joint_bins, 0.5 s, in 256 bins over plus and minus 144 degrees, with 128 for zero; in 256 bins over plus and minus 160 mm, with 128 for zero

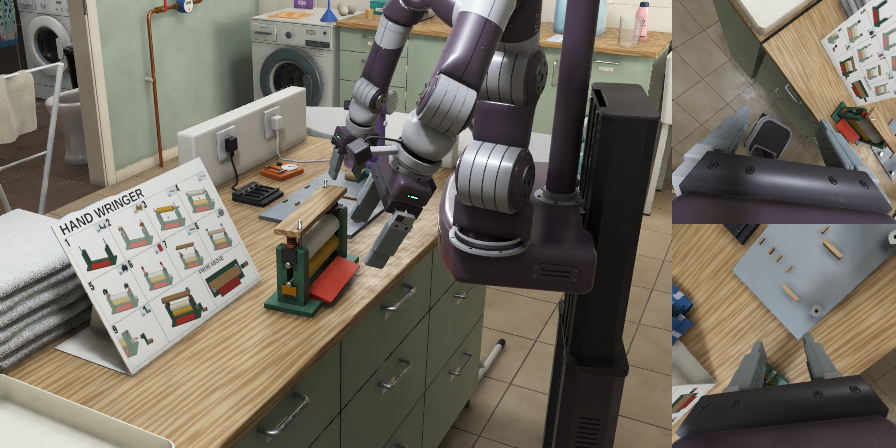R joints 26 11 42 106 -87 5 -69, 401 -376 177, 29 -23 -93, -77 -63 -8, 53. L joints 70 -11 3 139 36 49 110, 232 368 360, 45 -8 -89, 36 -90 26, 94. Torso joints 854. Base. Camera 80 1403 836, 17 -90 -40, -98 -19 0

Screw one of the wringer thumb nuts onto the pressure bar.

134 156 94 138 155 129 112 135 128 128 128 128 128 128 128 255 128 128 128 128
